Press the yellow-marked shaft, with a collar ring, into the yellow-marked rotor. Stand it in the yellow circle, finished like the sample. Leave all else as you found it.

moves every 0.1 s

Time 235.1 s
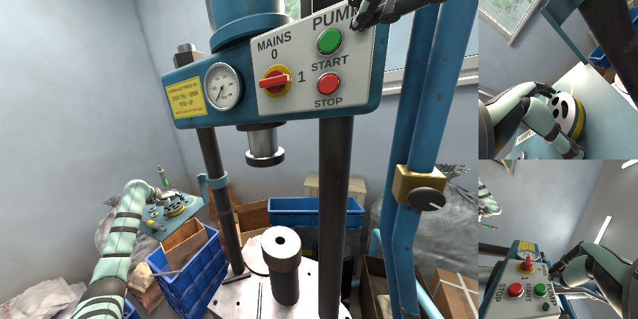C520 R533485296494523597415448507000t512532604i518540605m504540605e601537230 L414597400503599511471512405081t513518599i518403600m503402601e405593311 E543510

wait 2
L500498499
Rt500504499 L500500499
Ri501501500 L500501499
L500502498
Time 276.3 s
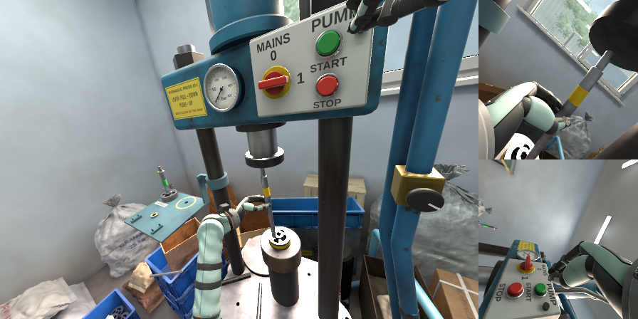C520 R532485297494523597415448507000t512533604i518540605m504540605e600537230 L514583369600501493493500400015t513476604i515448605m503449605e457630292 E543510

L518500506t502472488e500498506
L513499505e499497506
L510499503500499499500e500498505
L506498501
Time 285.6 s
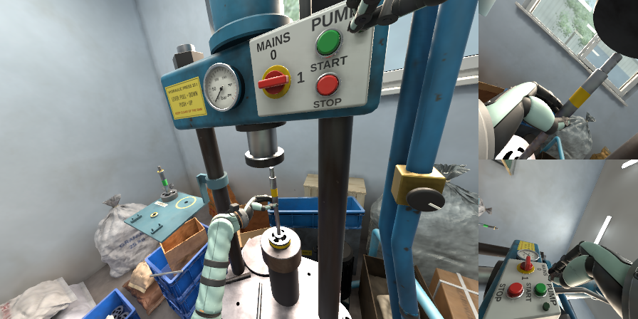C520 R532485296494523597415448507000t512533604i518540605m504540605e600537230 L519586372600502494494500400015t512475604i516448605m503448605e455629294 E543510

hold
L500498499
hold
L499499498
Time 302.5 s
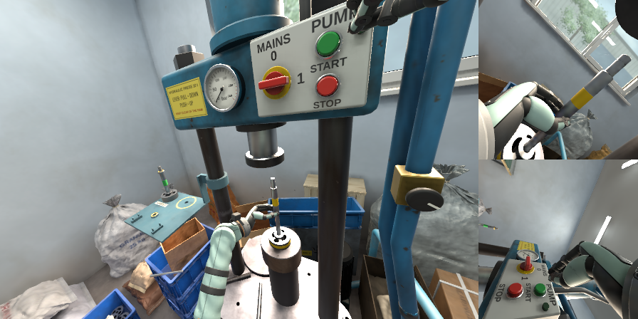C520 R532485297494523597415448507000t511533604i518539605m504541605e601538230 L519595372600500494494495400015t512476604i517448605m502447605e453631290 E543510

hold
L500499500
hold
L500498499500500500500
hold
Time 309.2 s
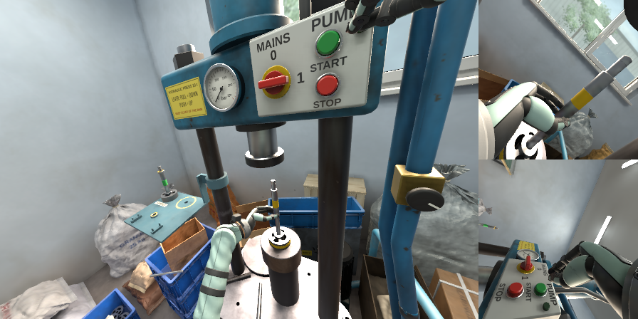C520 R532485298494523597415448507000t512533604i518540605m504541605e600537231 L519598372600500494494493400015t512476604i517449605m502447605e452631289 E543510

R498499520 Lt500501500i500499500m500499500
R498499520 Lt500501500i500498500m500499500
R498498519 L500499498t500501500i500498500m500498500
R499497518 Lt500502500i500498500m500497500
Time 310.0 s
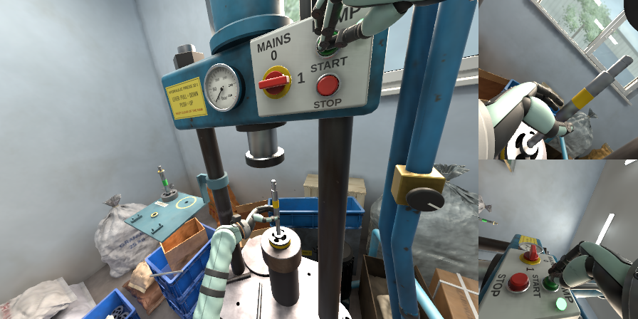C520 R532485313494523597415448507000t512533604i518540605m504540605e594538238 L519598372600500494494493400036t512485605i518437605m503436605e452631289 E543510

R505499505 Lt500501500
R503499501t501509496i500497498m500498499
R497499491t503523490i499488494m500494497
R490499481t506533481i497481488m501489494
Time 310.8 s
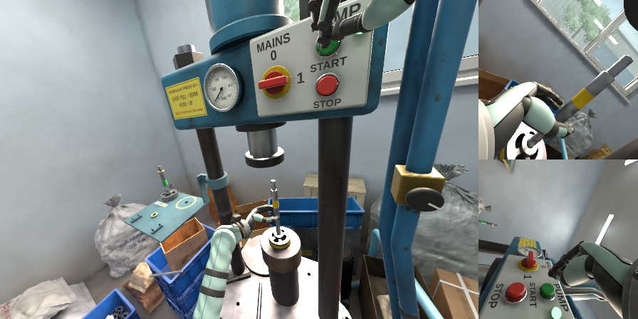C520 R530485308494523597415448507000t510540602i517535603m503541605e595537236 L519598372600500494494493400038t513487605i518436605m503435605e452631289 E543510

R502500498t507527483m501489493 L498499499
R508505492498502501500t504513493i500497498m500500498 L489498499
R516511485496504503500t501482503i503521505m499522503 L478498500
R526518478495506504500t500461503i503540504m499531502 L471500499502500501500
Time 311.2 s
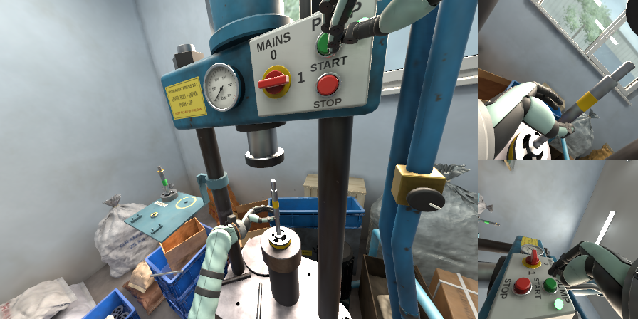C520 R533488305497525597416446511000t510540601i519541605m503548606e598539233 L514598372600500494494493400038t513487605i518436605m503435605e448631289 E543510

R533523472493507505500t500460502i501533502m500530500 L468505498503500502500
R537527470491508506500t501474499i499522498e526519466 L467512496505500505500e479501491
R538528470491508507500t501489499i498510498m501508499 L467519494508501507500e480501487
R538529470491508507500 L468522492509501508500e481501485
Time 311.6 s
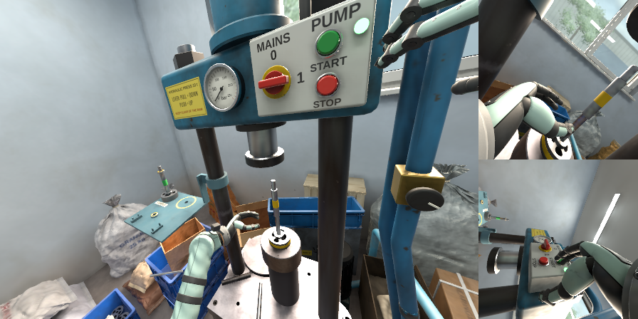C520 R549500293505536593424441527063t511501604i520576606m503577606e610547218 L499604371599508494494500400038t513487605i518436605m503435605e437632285 E543510

R539529470491509506500t501499500 L469522492509500509500
R538530469490509506500t501500500i499500499m500501499 L476518494507500507500
R538531470490509506500 L484512495505500505500
R538532471490509507500 L492506497
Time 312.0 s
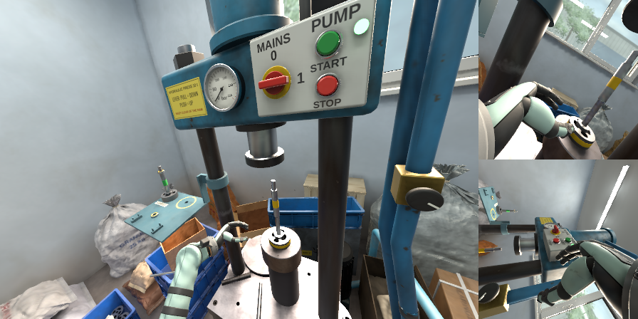C520 R567515280513549586435439545065t512500604i518578605m503578605e617554196 L488613369598519495493511401038t513487605i518436605m503435605e431632279 E543510

R538533472490509507500e503518448
R537534473490509507500e498517450
R536535474490509507500e495518450
R535536474490510507500e491517454 L499498499
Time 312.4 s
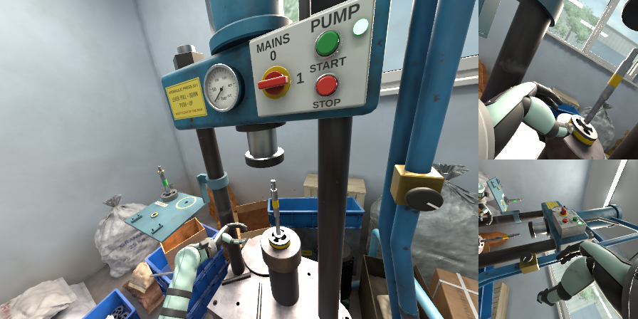C520 R583531268518562576448440561065t512500604i518578605m503579605e617562173 L488613369598520495493511401038t513487605i518436605m503435605e431632279 E543510

R535537475489510507500e489517459 L499498499
R533539476489510507500e488519463
R532541477490510507500e486519468
R532542478490510507500e486521473
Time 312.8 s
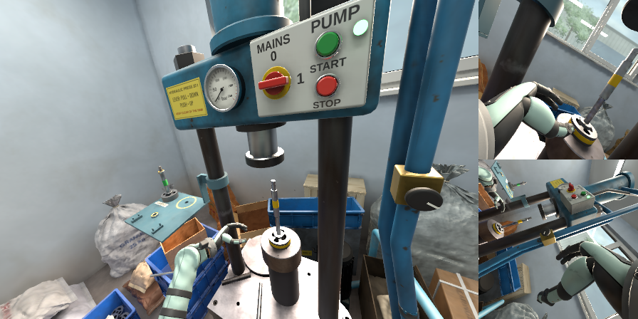C520 R598549258521575563465446576065t512500604i518578605m503579605e611571156 L488613369598520495493511401038t513487605i518436605m503435605e431632279 E543510

R531543479489511507500e486519477
R529545481489511507500
R527546483489511507500
R525549485489511507500
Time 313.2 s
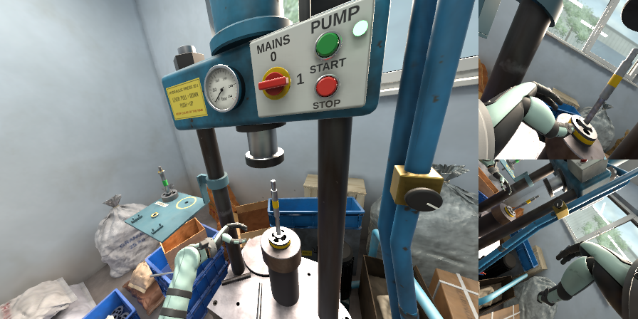C520 R611570249520586546484456588065t512500604i518578605m503579605e605579147 L488613369598520495493511401038t513487605i518436605m503435605e431632279 E543510

R523550487489510507500e490514490
R520551489489510508500e492514495
R518552490489511507500e493513496
R517552491490511507500
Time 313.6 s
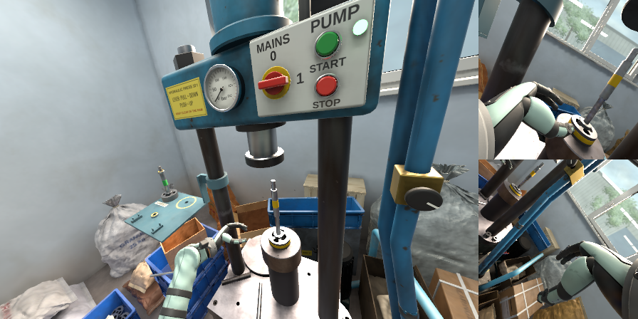C520 R621594244515595529502471596065t512500604i518578605m503579605e601586143 L488613369598520495493511401038t513487605i518436605m503435605e431632279 E543510

R516553492490510507500
R516552492489510507500
R516552492489511507500e497515508
R516553493490510507500e496520511
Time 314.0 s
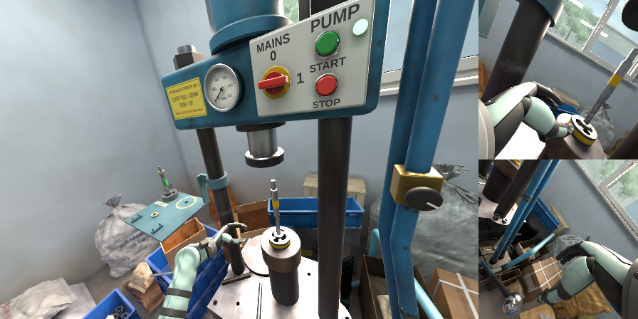C520 R628618240507599511520487597065t512500604i518578605m503579605e599592144 L488613369598520495493511401038t513487605i518436605m503435605e431632279 E543510

R514553493491509506500
R510551495493507504500
R506545497496504502500
R502533498498502501500
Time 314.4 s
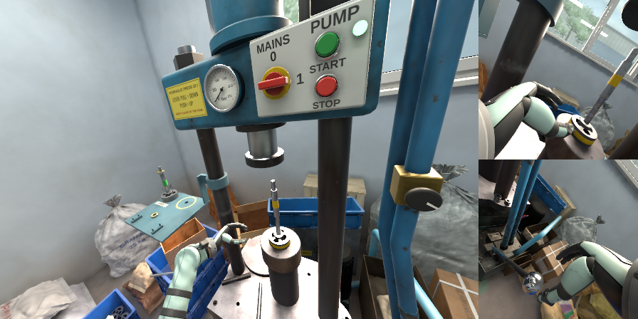C520 R633642238500600501531499595065t512500604i518578605m503579605e596600148 L488613369598520495493511401038t513487605i518436605m503435605e431632279 E543510

R500521499
R499510500
hold
hold
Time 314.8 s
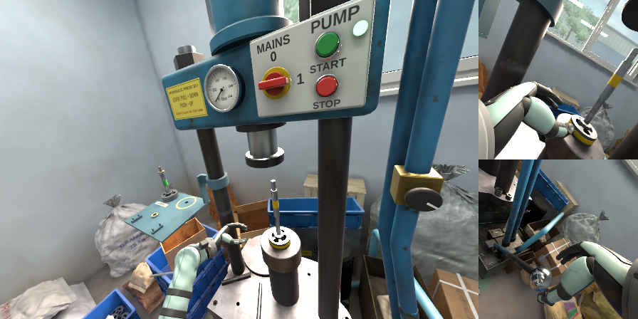C520 R633648238500600500531500595065t512500604i518578605m503579605e595603150 L488613369598520495493511401038t513487605i518436605m503435605e431632279 E543510

hold
R500498499
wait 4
R499498500
R499498501 L499499500
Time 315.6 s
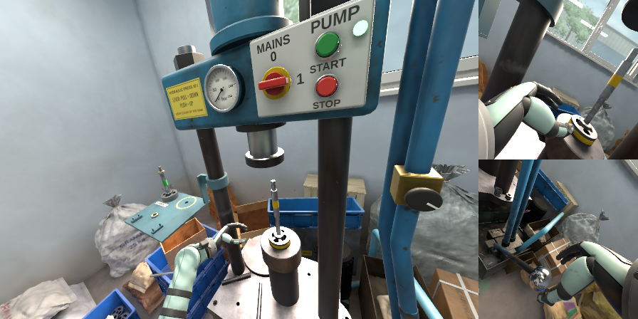C520 R633648237500600500531500595065t512500604i518578605m503579605e595603150 L488613369598520495493511401038t513487605i518436605m503435605e431632279 E543510

R499498501
L499499500
L499499500
hold
R499500500
R499508499
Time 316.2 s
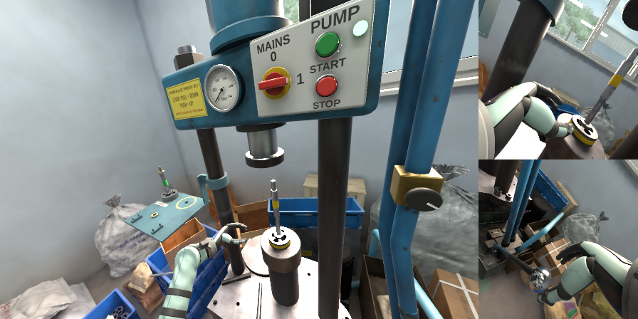C520 R633648238500600500531500595065t512500604i518578605m503579605e595603150 L488614369598520495493511401038t513487605i518436605m503435605e431632279 E543510

R499518499
R499525499e491516507
R499526499
R499522500
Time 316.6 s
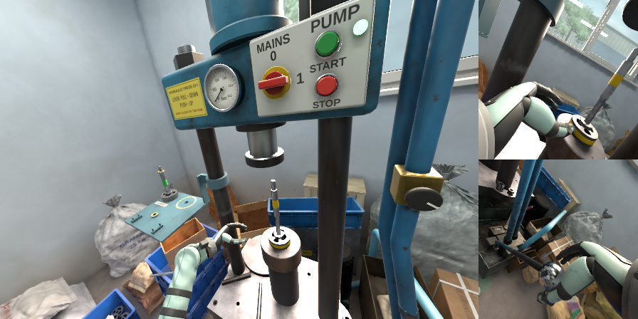C520 R633658238500600500531500595065t512500604i518578605m503579605e591609152 L488614369598520495493511401038t513487605i518436605m503435605e431632279 E543510

R499516500
R500507499
hold
hold
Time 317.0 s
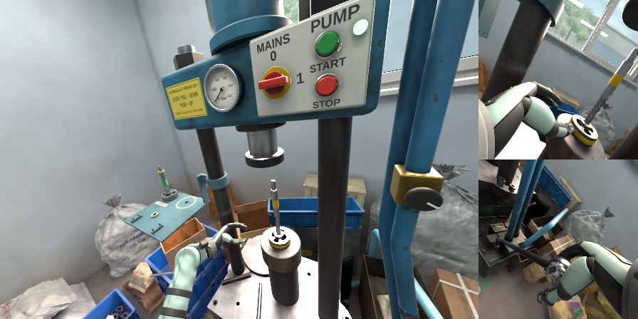C520 R633663238500600500531500595065t512500604i518578605m503579605e590610153 L488614369598520495493511401038t513487605i518436605m503435605e431632279 E543510

R499500500t500504500i500496500m500497500
Rt500510500i500490500m500491500
Rt500513500i500487500m500488500
R499499498t500513500i500487500m500488500
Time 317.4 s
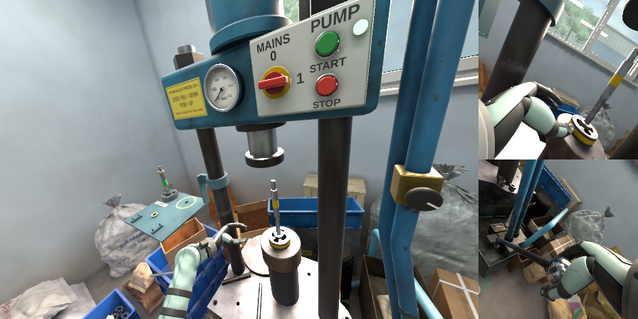C520 R633663238500600500531500595045t513511604i518567605m503569605e590611153 L488614369598520495493511401038t513487605i518436605m503435605e431632279 E543510

R495501492t500511500i500488500m500488500
R490503484t500510500i500501500m500497500
R487505478t500503499i499496499m500498499
R485506474t502515496i499486497m501493498
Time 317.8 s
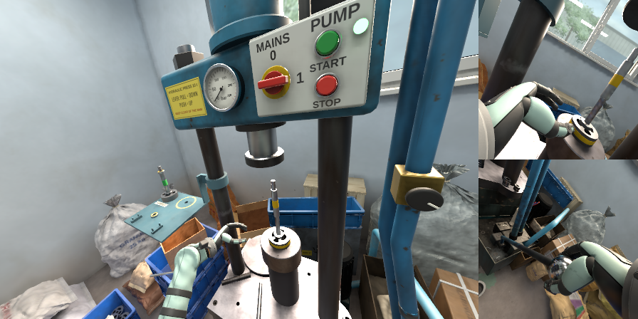C520 R629666231500600500531500595035t513519604i518567605m503567606e587610147 L488614369598520495493511401038t513487605i518436605m503435605e431632279 E543510

R483508472t503527490i499475494m501487496
R483509472t503529488i499472492m501484495
R485509475t503526489e484500483
R487508478t502525490i500470492
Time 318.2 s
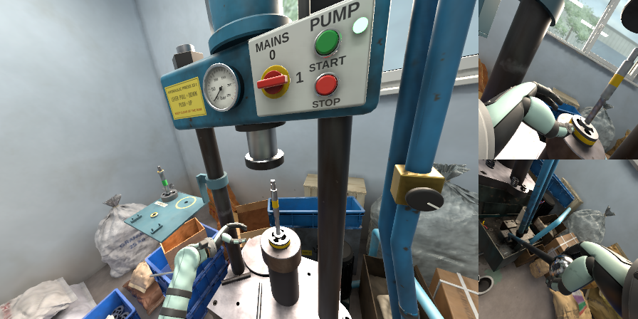C520 R623670221500600501532499595029t514526602i517568605m504565606e579609138 L487614369598520495493511401038t513487605i518436605m503435605e430632279 E543510

R490504485t503524490i500471493m500486496
hold
hold
hold
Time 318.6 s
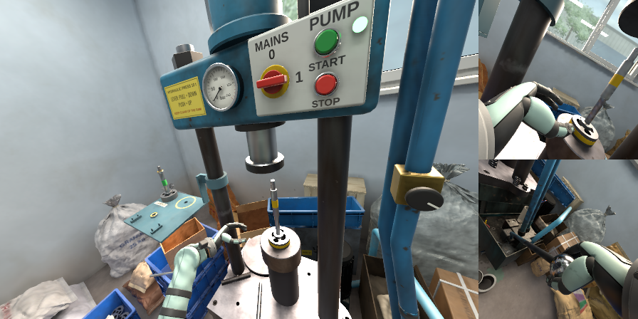C520 R622670220500600501532499595028t514526603i516569605m503565606e577609136 L487614369598520495493511401038t513487605i518436605m503435605e430632278 E543510

hold
hold
hold
hold
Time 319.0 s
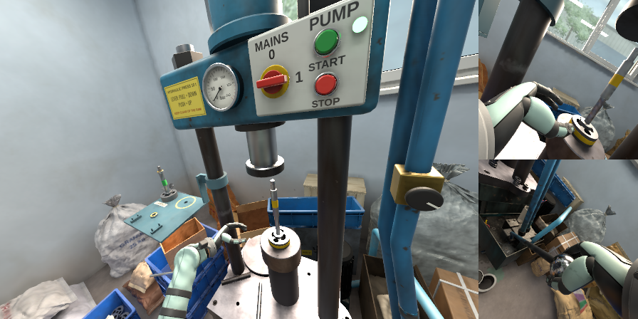C520 R622670220500600501532499595028t514526603i516569605m503565606e578609136 L487613369598520495493511401038t513487605i518436605m503435605e430632278 E543510

hold
hold
hold
hold
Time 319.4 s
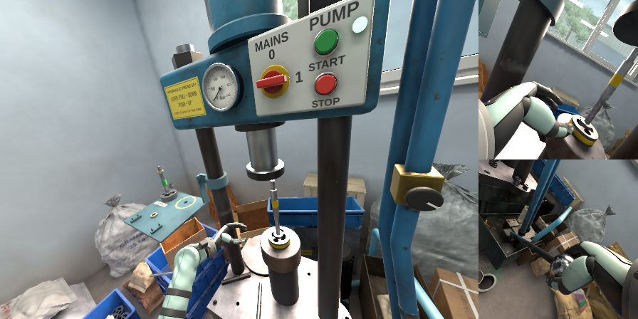C520 R622670220500600501532499595028t514526603i516569605m503565606e578609136 L487614369598520495493511401038t513487605i518436605m503435605e430632278 E543510

hold
hold
hold
hold
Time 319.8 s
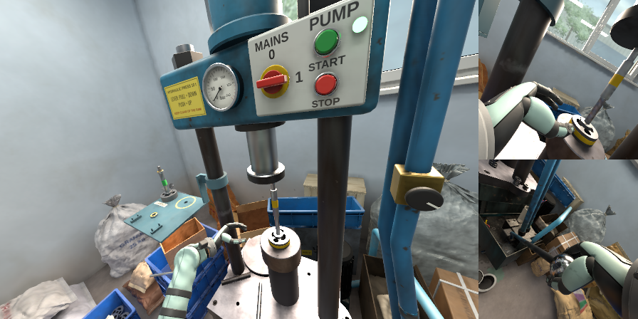C520 R622670220500600501532499595028t514526603i516569605m503565606e578609136 L487614369598520495493511401038t513487605i518436605m503435605e430632278 E543510

hold
hold
hold
hold
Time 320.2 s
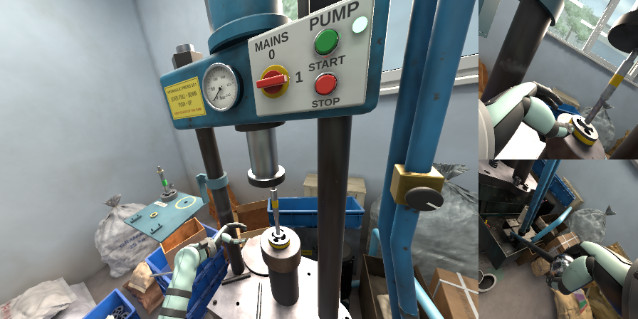C520 R622670220500600501532499595028t514526603i516569605m503565606e578609136 L487614369598520495493511401038t513487605i518436605m503435605e430632278 E543510

hold
hold
hold
hold
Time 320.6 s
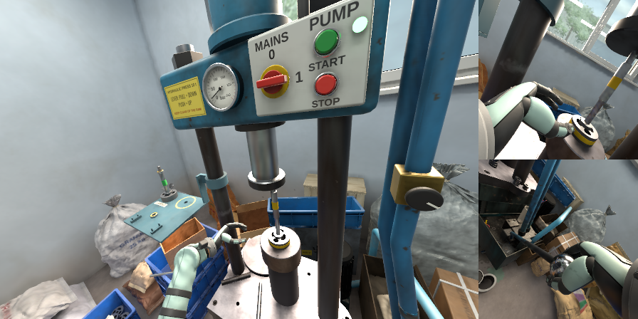C520 R622670220500600501532499595028t514526603i516569605m503565606e578609136 L487614369598520495493511401038t513487605i518436605m503435605e430632278 E543510

hold
hold
hold
hold
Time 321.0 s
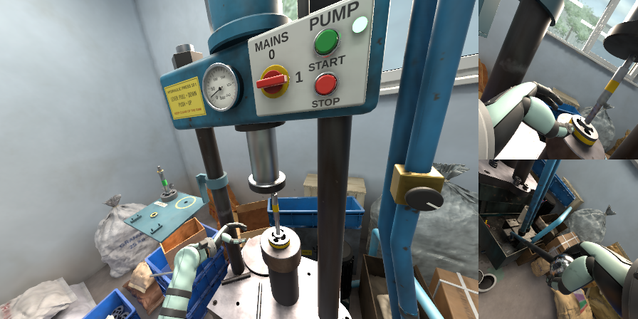C520 R622670220500600501532499595028t514526603i516569605m503565606e578609136 L487614369598520495493511401038t513487605i518436605m503435605e430632278 E543510

hold
hold
hold
hold
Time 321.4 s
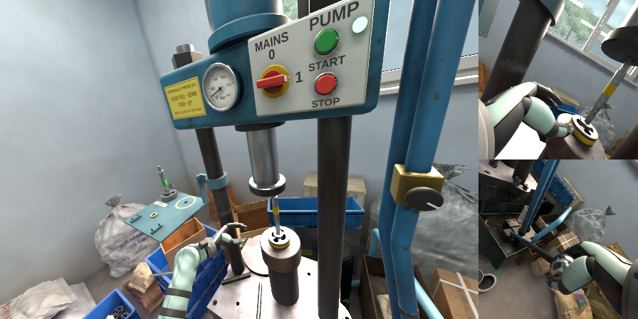C520 R622670220500600501532499595028t514526603i516569605m503565606e578609136 L487614369598520495493511401038t513487605i518436605m503435605e430632278 E543510

hold
hold
hold
hold
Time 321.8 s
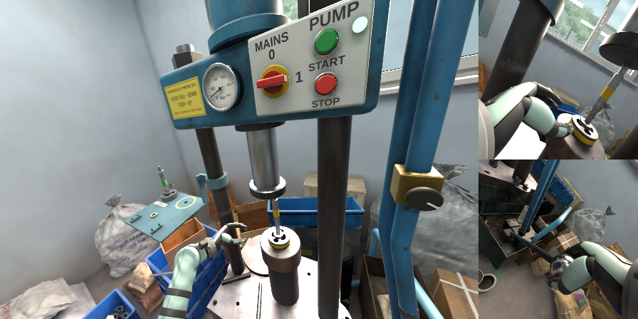C520 R622670220500600501532499595028t514526603i516569605m503565606e578609136 L487614369598520495493511401038t513487605i518436605m503435605e430632278 E543510

hold
hold
hold
hold
